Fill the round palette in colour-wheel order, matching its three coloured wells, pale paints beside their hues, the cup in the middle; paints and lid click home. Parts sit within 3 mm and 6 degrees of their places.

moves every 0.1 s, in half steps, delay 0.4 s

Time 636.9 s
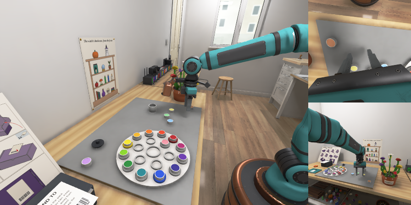C525 R548585428500600499500499400046

R514508524
R508504509500500500500
hold
hold
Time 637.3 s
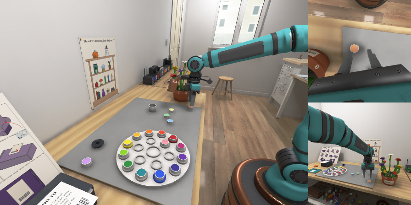C525 R557586444500600500501500400046

hold
hold
hold
hold
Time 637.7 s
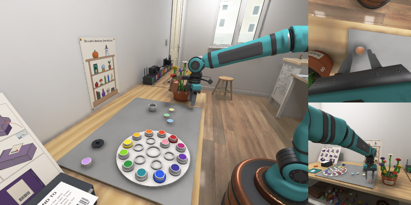C525 R559587447500600500502500400046

R500498497
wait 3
R501518498
R501536498
R501542498
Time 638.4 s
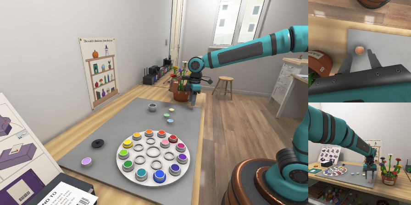C525 R559587447500600500502500400046

R502530501
R503516500
hold
hold
hold
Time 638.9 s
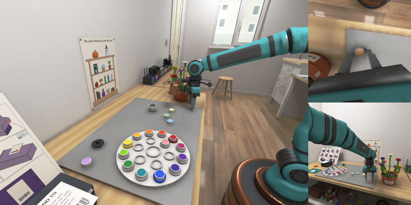C525 R559593446500600500502500400046

R500496500500500500460
R500498500500500500460
R501498498500500500469
hold
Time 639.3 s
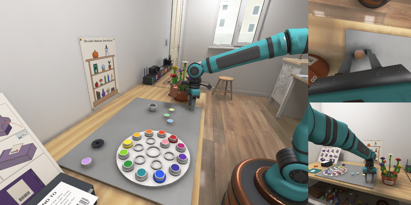C525 R559595447500600500502500400046

R501494498
R500478500
R498460496
R484448475500506500500
R466448450500514500500
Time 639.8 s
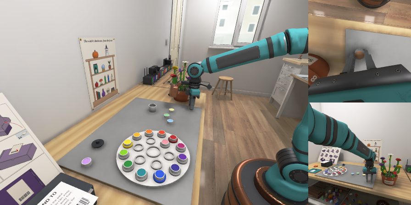C525 R559595446500600500502500400028

R444460423500518500500
R432476408500518500500
R427490399500518500500
R425496398499518502500
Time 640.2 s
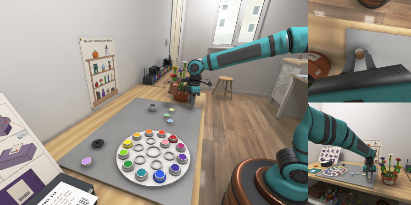C525 R558589445500600500501500400028

R423498397499520502500
R423498397499520502500
R423498397499520502500
R425498398499518502500
